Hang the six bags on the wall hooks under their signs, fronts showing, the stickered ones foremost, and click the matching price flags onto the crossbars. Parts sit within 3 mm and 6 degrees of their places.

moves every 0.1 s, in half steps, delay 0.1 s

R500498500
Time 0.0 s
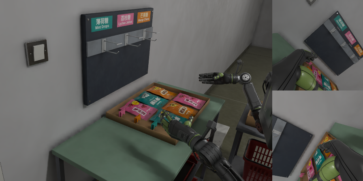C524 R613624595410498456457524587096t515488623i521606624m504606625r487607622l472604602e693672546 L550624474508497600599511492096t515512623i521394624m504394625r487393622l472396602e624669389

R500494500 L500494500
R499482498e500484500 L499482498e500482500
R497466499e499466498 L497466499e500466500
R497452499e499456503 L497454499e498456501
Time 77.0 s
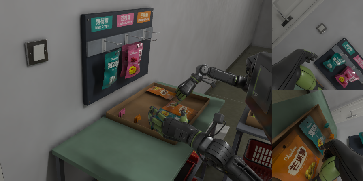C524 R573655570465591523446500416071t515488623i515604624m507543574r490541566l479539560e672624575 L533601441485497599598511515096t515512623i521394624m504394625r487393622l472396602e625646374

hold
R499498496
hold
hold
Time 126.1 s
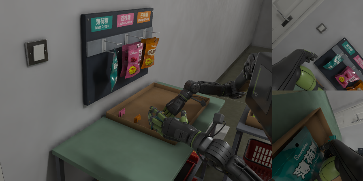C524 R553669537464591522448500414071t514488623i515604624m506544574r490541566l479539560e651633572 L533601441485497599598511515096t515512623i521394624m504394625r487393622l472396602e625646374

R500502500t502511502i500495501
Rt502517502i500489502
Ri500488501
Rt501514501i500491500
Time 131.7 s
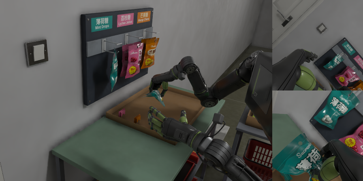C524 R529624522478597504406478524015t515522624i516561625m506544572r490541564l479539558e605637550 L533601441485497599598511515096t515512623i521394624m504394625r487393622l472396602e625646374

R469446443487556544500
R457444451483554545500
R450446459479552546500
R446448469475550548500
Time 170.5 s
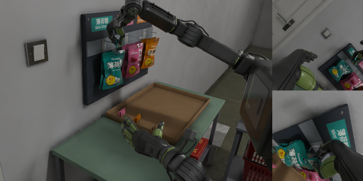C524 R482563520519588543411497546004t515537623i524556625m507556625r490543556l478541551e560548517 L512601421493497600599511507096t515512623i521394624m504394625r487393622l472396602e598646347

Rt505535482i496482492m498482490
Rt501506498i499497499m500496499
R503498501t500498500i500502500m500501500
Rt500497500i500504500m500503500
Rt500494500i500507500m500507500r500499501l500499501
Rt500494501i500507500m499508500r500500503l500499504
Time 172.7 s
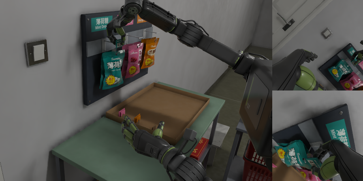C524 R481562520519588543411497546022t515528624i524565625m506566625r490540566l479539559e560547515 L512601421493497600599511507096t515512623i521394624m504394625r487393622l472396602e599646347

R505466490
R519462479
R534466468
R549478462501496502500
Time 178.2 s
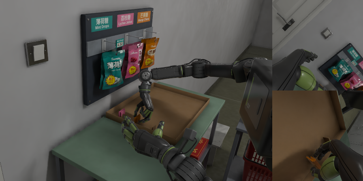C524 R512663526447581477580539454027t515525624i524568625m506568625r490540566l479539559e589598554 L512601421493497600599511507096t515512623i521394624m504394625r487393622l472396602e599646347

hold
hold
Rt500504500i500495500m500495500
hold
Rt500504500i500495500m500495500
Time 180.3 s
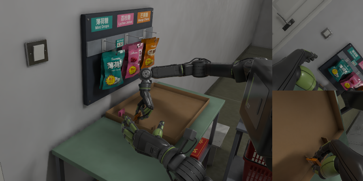C524 R512659526447581477580539454008t515533624i523557625m506556625r490540559l479540553e589597554 L512601421493497600599511507096t515512623i521394624m504394625r487393622l472396602e599646347

hold
Rr499501498l500501498
R502498499
hold
Rr500502499
R502496499t502513496i499493498m500493497r500501500l500500501
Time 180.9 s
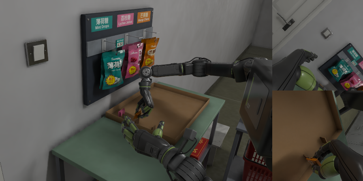C524 R512658526447581477580539454008t515533624i523557625m506555626r490542556l478542551e589596554 L512601421493497600599511507096t515512623i521394624m504394625r487393622l472396602e598646347

R502484499t504531485i497484493m499484491r500500502
R504468499500504500500t508548469i495474486m498475483
R508450506497518499500t509552461i494470483m497472480r500500501
R516436516494534495500t509551462i494469482m497471479r500501499
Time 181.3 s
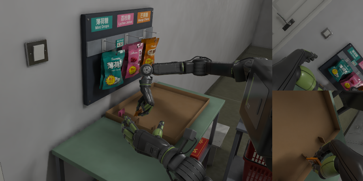C524 R512654526446581478578539452005t516536623i523556625m507555625r490542558l478542552e589595555 L512601421493497600599511507096t515512623i521394624m504394625r487393622l472396602e598646347

R520424525495550491500m497470479l501500499e534466527
R522418531496562487500e536460527
R523412533497564484500r500500499
R523406533497564484500
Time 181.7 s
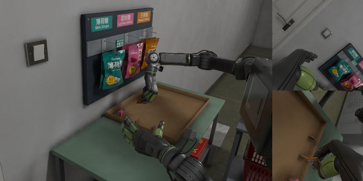C524 R517635534449586500552531420004t516537623i524557625m506555626r490543557l478542551e599586562 L512601421493497600599511507096t515512623i521394624m504394625r487393622l472396602e599646347

R524402530498562486500
R530400530498562488500
R537402532499560490500
R540402534499560490500
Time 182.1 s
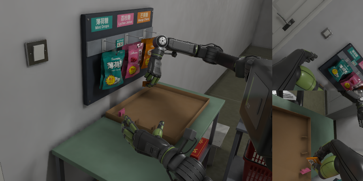C524 R523614543463591520513527405004t516537623i524557625m506555626r490543556l478542551e606579565 L512601421493497600599511507096t515512623i521394624m504394625r487393622l472396602e598646348

R544402532498560492500
R546404534496562495500e540468508
R540404540500560500500
R533404546504560505500
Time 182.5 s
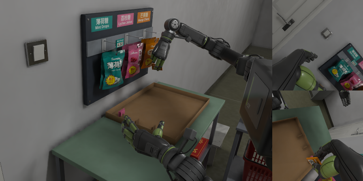C524 R532596550477592531475526407004t516537623i524557625m506555626r490543556l478542551e613574567 L512601421493497600599511507096t515512623i521394624m504394625r487393622l472396602e599646347

R526408550505560509500t508549464m497470478
R521412552505560511500
R517420555506564513500
R517428555507566515500
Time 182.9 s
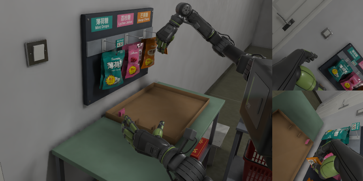C524 R538574565489589544430525433004t516537623i524557625m506555626r490543556l478542551e617569567 L512601421493497600599511507096t515512623i521394624m504394625r487393622l472396602e599646347

R515440554505568515500
R512450553505568515500
R510458551505568517500
R505466551503568518500e495488497
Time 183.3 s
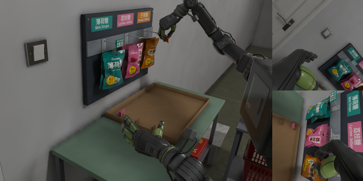C524 R540564576501587549406517472004t516537623i524557625m506555626r490543556l478542551e617567567 L512601421493497600599511507096t515512623i521394624m504394625r487393622l472396602e599646347

R503470549503570516500e488484495
R501470550502570514500e477484493
R497468551502568512500e463480489
R489468552504564511500e457474484
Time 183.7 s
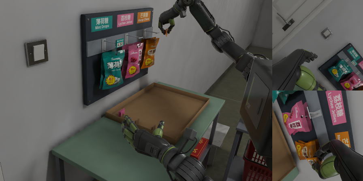C524 R541558588516588545403505524004t516537623i524557625m506555626r490543556l478542551e614563566 L512601421493497600599511507096t515512623i521394624m504394625r487393622l472396602e598646348

R471472549502546508500
R457478545501526502500
R460488532502510499500
R472498517
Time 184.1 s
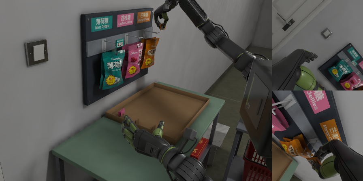C524 R534552598525589539415501552004t516537623i524557625m506555626r490543556l478542551e602557562 L512601421493497600599511507096t515512623i521394624m504394625r487393622l472396602e598646348

R487500506
R498500501
hold
Rt508549465i493468481m497469477
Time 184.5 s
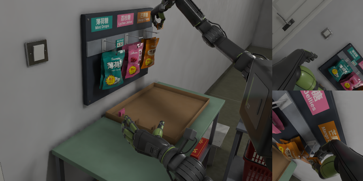C524 R531553600525588540415501552004t516537623i524557625m506555626r490543556l478542551e599556560 L512601421493497600599511507096t515512623i521394624m504394625r487393622l472396602e598646347

hold
hold
hold
R503496495
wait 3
R500502500501496502500
R499508503499492504500
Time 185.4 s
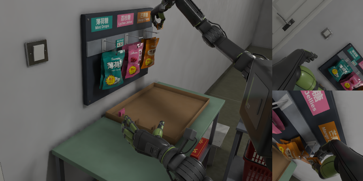C524 R531553600524588540414500551004t516537623i524556625m506555626r490543556l478542551e599556560 L512601421493497600599511507096t515512623i521394624m504394625r487393622l472396602e598646347

R500514508497488505500
R500518508496486508500
R501518504498490507500
R500514500
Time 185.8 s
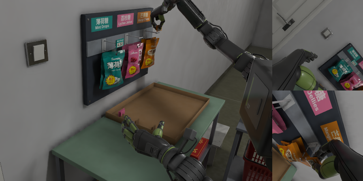C524 R530557602517590540410497544004t516537623i524557625m506555626r490543556l478542551e603560563 L512601421493497600599511507096t515512623i521394624m504394625r487393622l472396602e598646347

R499510498
R497510499
R499510498
R502510499
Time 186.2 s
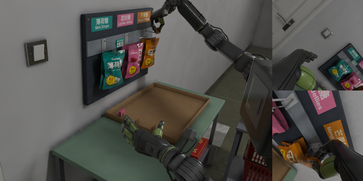C524 R530560602516590540410497543004t515536623i524556625m506555626r490543556l478542551e604562563 L512601421493497600599511507096t515512623i521394624m504394625r487393622l472396602e598646347

R502510499
R502506499
R502504499
hold
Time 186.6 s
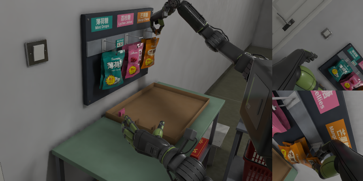C524 R530562602516590540410496543004t515537623i524556625m506555626r490543556l478542551e605562564 L512601421493497600599511507096t515512623i521394624m504394625r487393622l472396602e598646348

hold
R503506501
R503512501
R503518503
R504522505499500498500
R504526505
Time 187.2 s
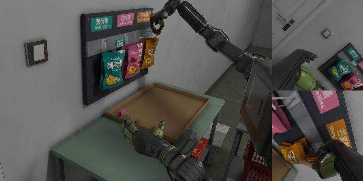C524 R530562602515590541410495542004t515537623i524556625m506555625r490543556l478542551e605563564 L512601421493497600599511507096t515512623i521394624m504394625r487393622l472396602e598646348

R504530507t510550462i493470483m497471480
R503534510
R503536510
R503536510
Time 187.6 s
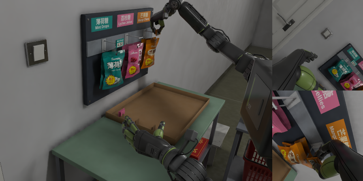C524 R530562602514590542410494542004t514538622i524557626m506556626r490543556l478542551e606564564 L513601420493497600599511507096t515512623i521394624m504394625r487393622l472396602e598646348

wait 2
R503532510
R502528508
R502522508
R502516506
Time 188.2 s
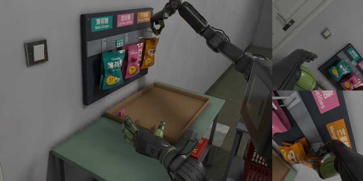C524 R530562602514590542410495543004t515537622i524557626m507556626r490543556l478542551e606563564 L512601421493497600599511507096t515512623i521394624m504394625r487393622l472396602e598646348

R501512504
R501506502
R500500500
R500496500
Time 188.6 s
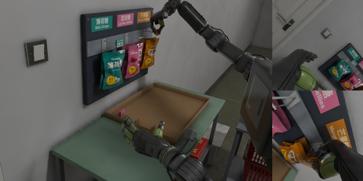C524 R530562602515590541410496543004t516537623i524557626m507556626r490543556l478542551e605563564 L512601421493497600599511507096t515512623i521394624m504394625r487393622l472396602e598647348

R501494497
R501494497
hold
hold
R503496497
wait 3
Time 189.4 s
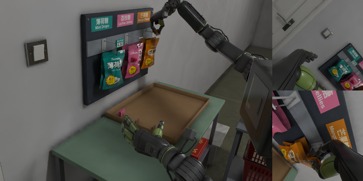C524 R530562602516590541410497543004t516537623i524557626m507556626r490543556l478542551e605563564 L512601421493497600599511507096t515512623i521394624m504394625r487393622l472396602e598646348

Rt504535481i495480491m498481489
Rt500506498i499496499m500496499
Rt500498500i499502500m500501500
Rt500497500i498504500m500504500
Rt500494500i500507499m500509499r500499501l500499501
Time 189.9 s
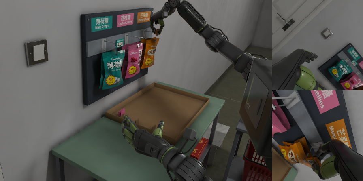C524 R530562602516590541410497543009t516534623i525559626m507558626r490543556l478542551e605563564 L512601421493497600599511507096t515512623i521394624m504394625r487393622l472396602e598646347

Rt499493501i499507500m500509499r500498504l501498503
Rt499496501i499504500m500505499r500499503l500498505
Ri499501500m499501500r500499507l500500504
Rm499499500l500500502
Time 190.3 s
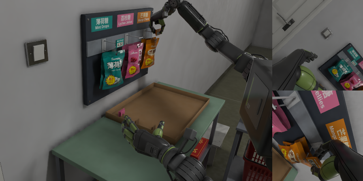C524 R530562602516590540410497543022t515528624i524565626m507566625r490541560l478539555e605562564 L512601421493497600599511507096t515512623i521394624m504394625r487393622l472396602e598646347

Ri500499500m500499500l500500502
Rr500500502
Rr500500502l500500502
hold
R501496497t500499500i500502500m500501500l501500502
R501492496
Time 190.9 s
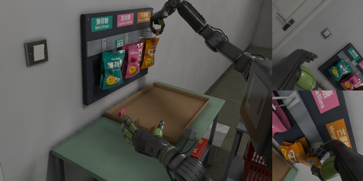C524 R530562602516590540410497543021t515528624i524565626m507565625r490540566l478540559e605562564 L512601421493497600599511507096t515512623i521394624m504394625r487393622l472396602e598646347

R500482494t500497500i500504500m500503500
R500470492
R509462482
R530460468l500499500
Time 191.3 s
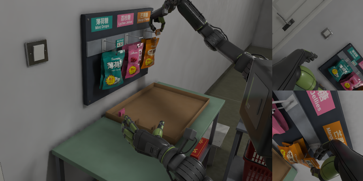C524 R530556601516590540410497543027t515526624i524568626m507568625r490540566l479540559e603560562 L512601421493497600599511507096t515512623i521394624m504394625r487393622l472396602e598646347

R549468455
R560488445499498503500
R553508435499496504500
R525530425504492505500
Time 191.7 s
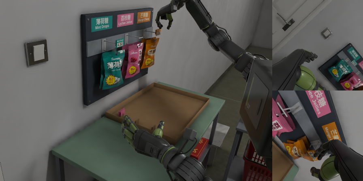C524 R540553591514590541409495542027t515526624i524569626m507568625r490540566l479539559e608561565 L512601421493497600599511507096t515512623i521394624m504394625r487393622l472396602e598646347

R498544419508490506500
R488554416508492506500
R489562418508494504500
R493570423507496502500
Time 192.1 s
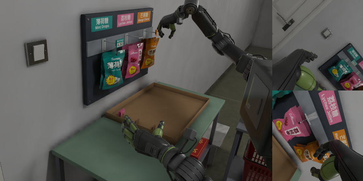C524 R540566572507588548407488535027t515526624i524569626m507568625r490540566l479539559e616568567 L512601421493497600599511507096t515512623i521394624m504394625r487393622l472396602e598646348

R494578428504496501500e511514503
R494588433502498499500e503514501
R491594438497500499500e496518501
R488602441491500499500e489520499
